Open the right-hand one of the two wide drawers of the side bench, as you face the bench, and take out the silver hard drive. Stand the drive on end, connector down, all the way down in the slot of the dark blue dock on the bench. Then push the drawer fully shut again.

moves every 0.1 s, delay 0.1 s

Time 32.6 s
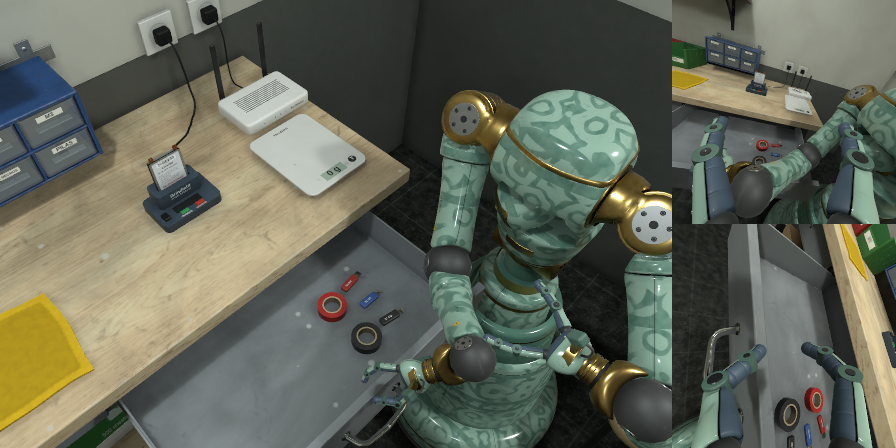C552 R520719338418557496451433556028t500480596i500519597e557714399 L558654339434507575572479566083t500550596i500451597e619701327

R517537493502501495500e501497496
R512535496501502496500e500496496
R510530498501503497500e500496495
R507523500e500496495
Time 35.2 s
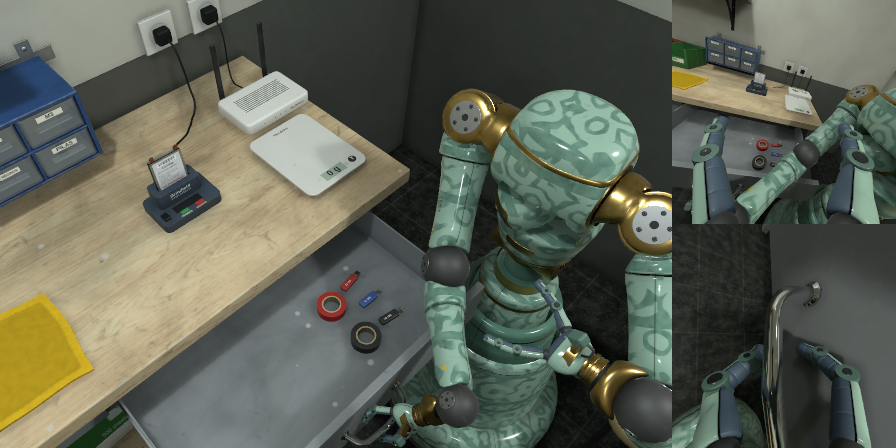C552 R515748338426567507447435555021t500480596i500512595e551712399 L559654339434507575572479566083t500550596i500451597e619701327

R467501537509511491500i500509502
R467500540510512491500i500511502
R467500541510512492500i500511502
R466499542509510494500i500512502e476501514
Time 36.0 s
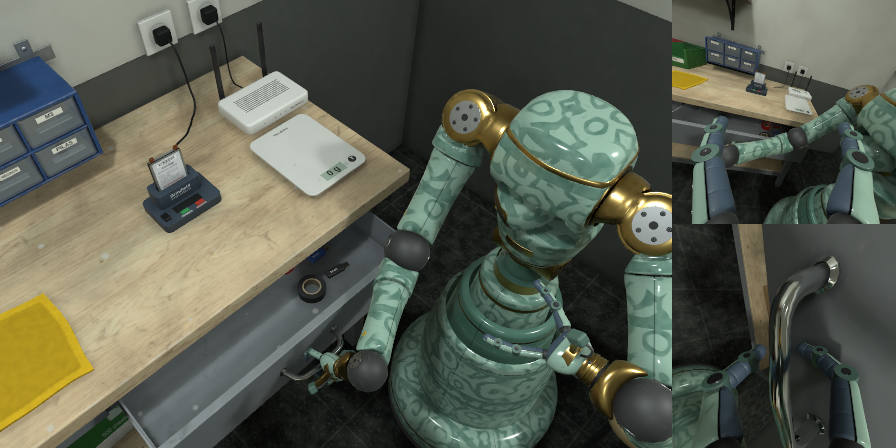C552 R487749371442570542451429551024t500480596i500515596e534715413 L558654339434507575572479566083t500550596i500451597e619701327

R463499541506500506500
R464499540506499507500i500517501
R466499538506499507500i500518501
R470499534505499506500i500518501
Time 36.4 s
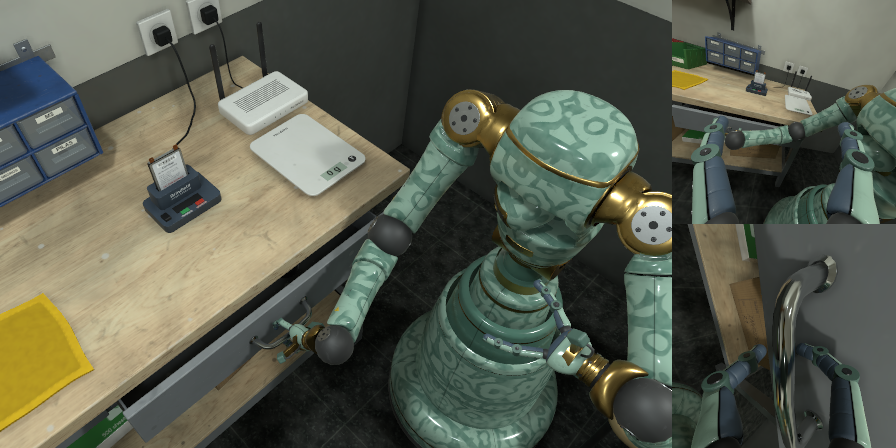C552 R471749387436560548458420544024t500480596i500516596e527716423 L558654339434507575572479566083t500550596i500451597e619701327

R474499529504499505500i500518501
R480499522503500503500
R485499517502500502500i500514501
R489499513i500511501
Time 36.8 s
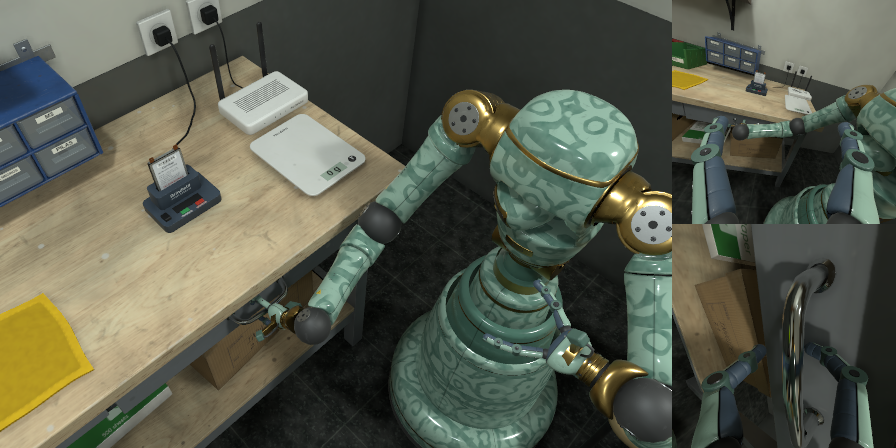C552 R461749398433553551463416539035t500480596i500526597e524715428 L558654339434507575572479566083t500550596i500451597e619701327

R493499510i500496501
R498497506i500494501
R503495502i500494501
R512490496i500494500
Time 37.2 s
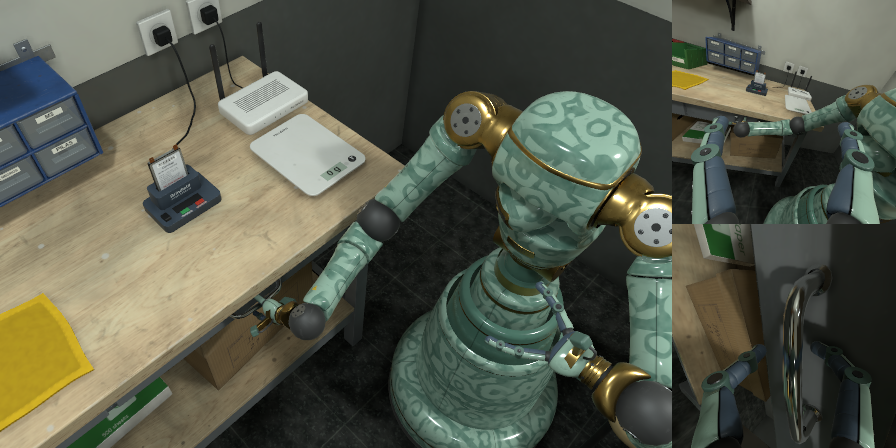C552 R460748398432552551463415538034t500480596i500525597e524715429 L559654338434507575572479566083t500550596i500451597e619701326

R520488488498500499500e503502497
R500500502500500500500i500497499
R500499502
L499499503
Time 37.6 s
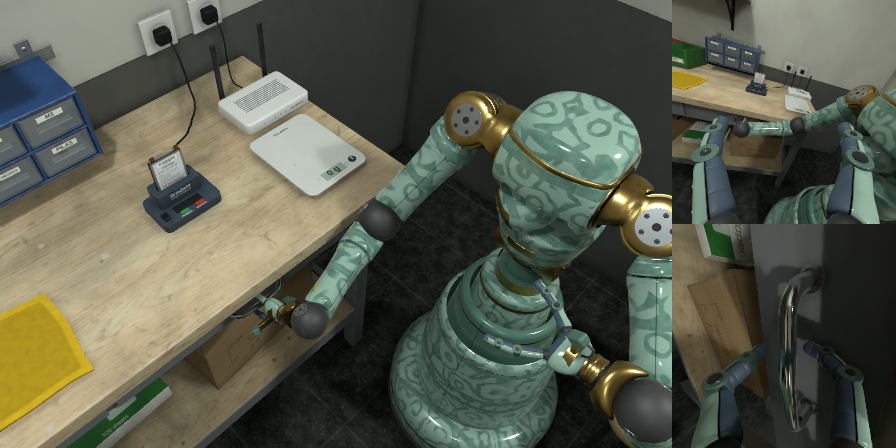C552 R461747398432553551463415539029t500480596i500520597e524716429 L558654339434507575572479566083t500550596i500451597e619701327

L499499502
hold
R500500501
Re505502494
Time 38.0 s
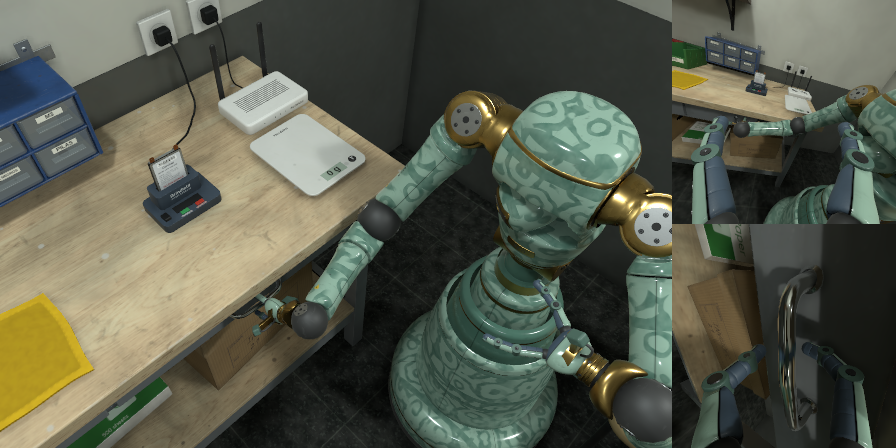C552 R461747398432553551463415539028t500480596i500519597e524715429 L558654339434507575572479566083t500550596i500451597e618701327

R500499501
Re507503494 L502499500
R502498500
R501499500
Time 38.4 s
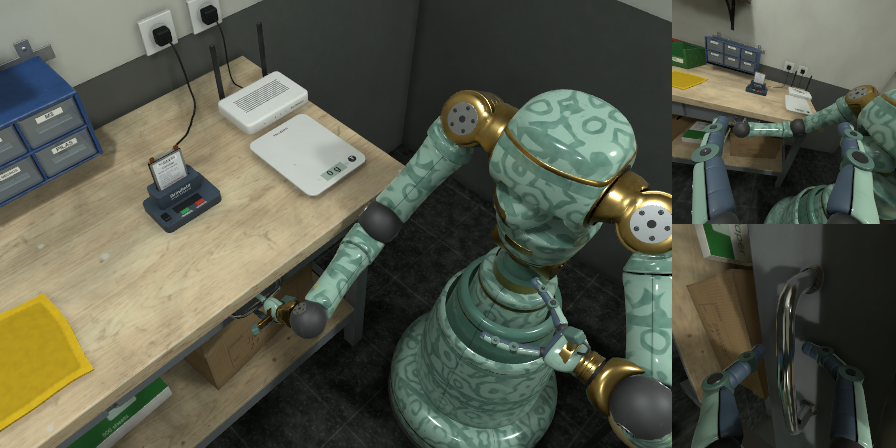C552 R461747398432553551463415539028t500480596i500519597e527717428 L558654339434507575572479566083t500550596i500451597e619701327

R500499502
hold
R501499500
R502498499
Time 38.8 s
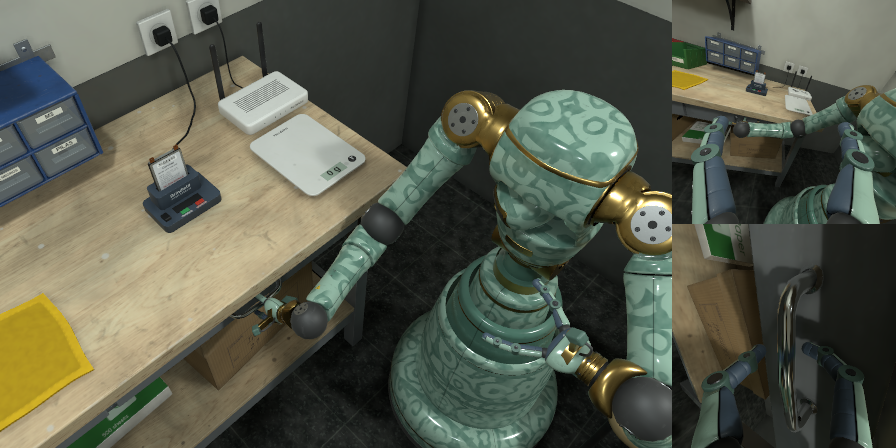C552 R461747398432553551463415539028t500480596i500519597e527717427 L558654339434507575572479566083t500550596i500451597e619701327

R505496497
R509493495
R512491491499500500500
R516490485498499499500
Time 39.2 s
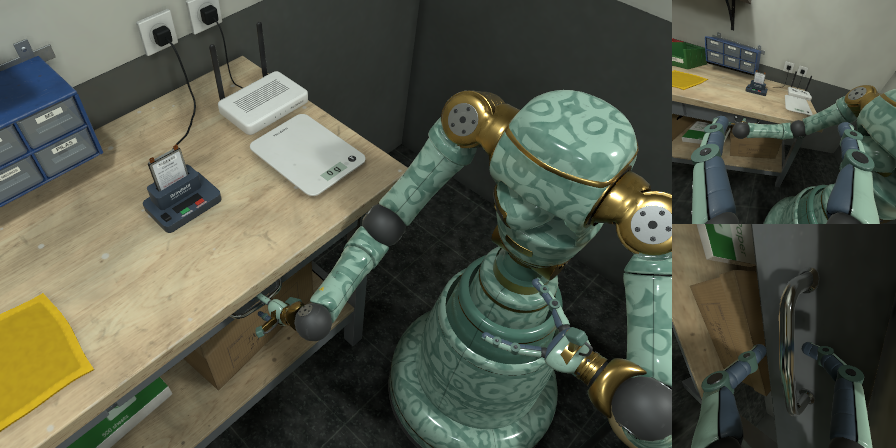C552 R464744395432553550463416539028t500480596i500519597e528718427 L558654339434507575572479566083t500550596i500451597e619701327

R520490480497499498500
R521489476495498496500
R521488474493498495500t500493500i500507500
R521486473491497495500t500481500i500519500
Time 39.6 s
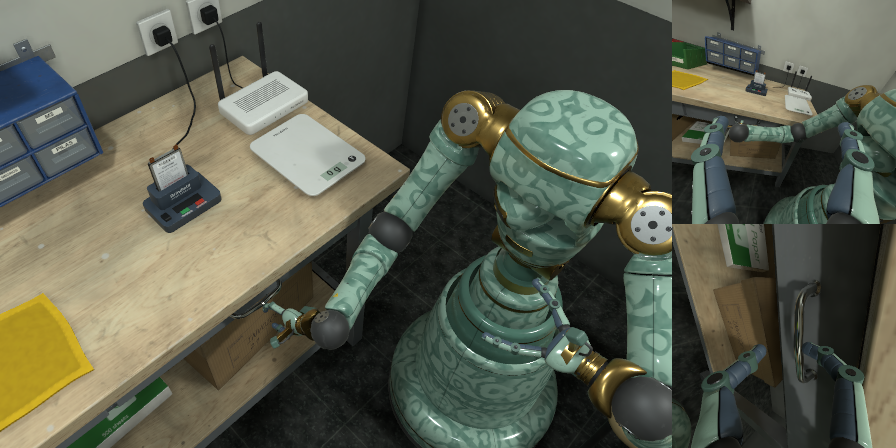C552 R473740384434560544458421544030t500479597i500520597e531718421 L558654339434507575572479566083t500550596i500451597e619701327

R521484473490497495500t500473500i500529500 L501499501
R518485477491497495500t500478500
R514487483492498496500t500487499
R509490489494499497500
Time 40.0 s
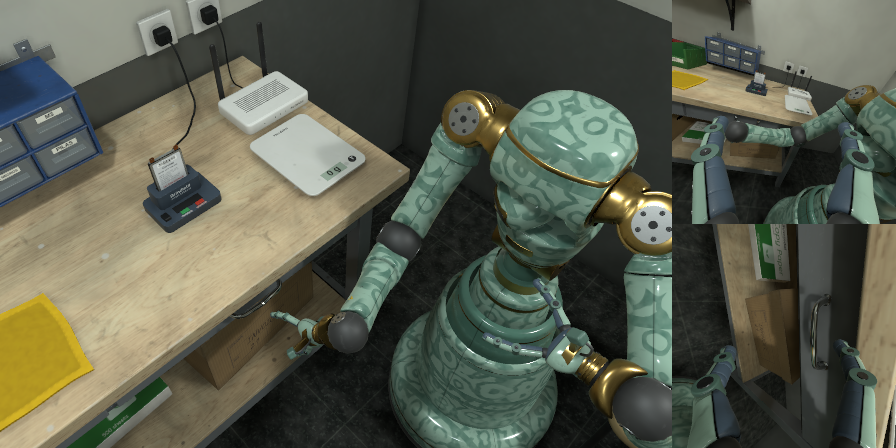C552 R481734374436570533450431552083t500452597i500548597e534717416 L558654339434507575572479566083t500550596i500451597e619701326

R505493494497499498500
R502496498
hold
hold
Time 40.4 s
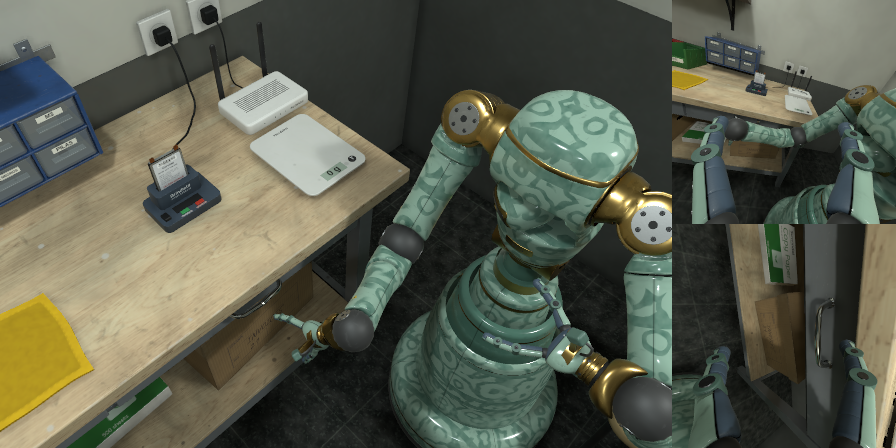C552 R482732372437572530449433553083t500450596i500549597e535717414 L558654339434507575572479566083t500550596i500451597e619701326

hold
hold
hold
R500500501499500500500
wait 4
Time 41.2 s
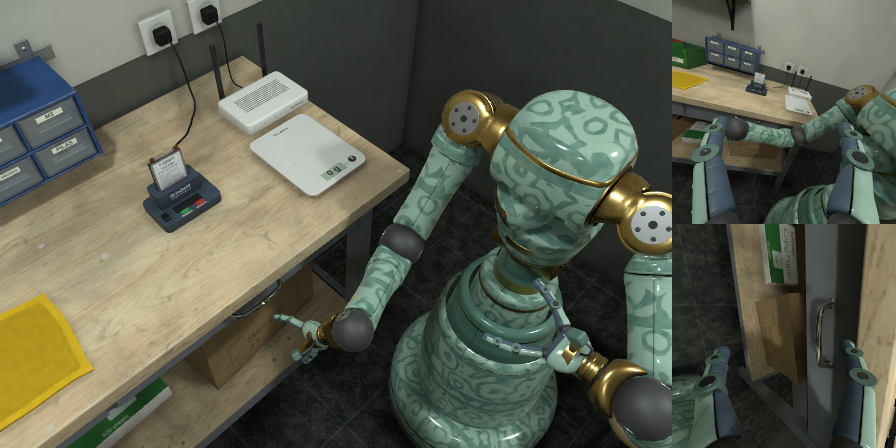C552 R482732371438572530449433554083t500450596i500549597e535717414 L558654339434507575572479566083t500550596i500451597e619701327

hold
hold
hold
hold
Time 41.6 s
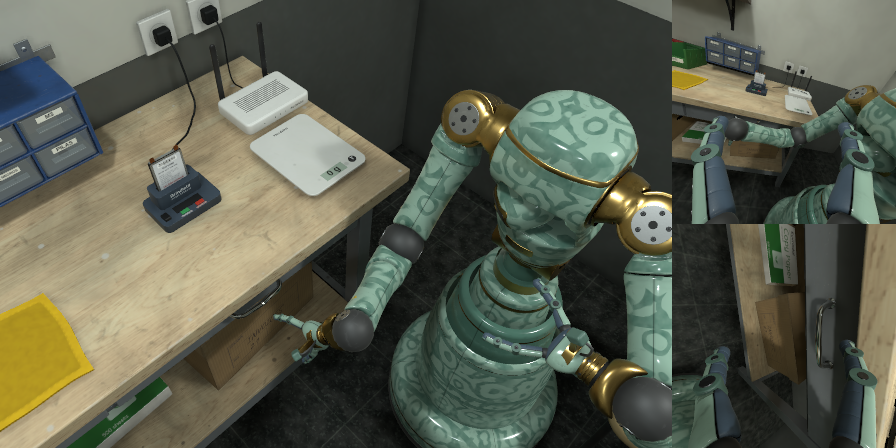C552 R482732371437572530449433554083t500450596i500549597e535717414 L558654339434507575572479566083t500550596i500451597e619701327

hold
hold
hold
hold
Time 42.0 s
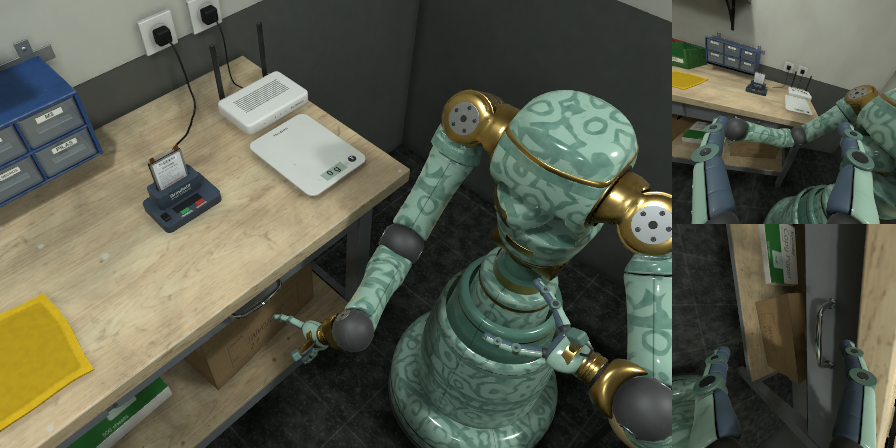C552 R482732371437572530449433554083t500450596i500549597e535717414 L558654339434507575572479566083t500550596i500451597e619701327

done
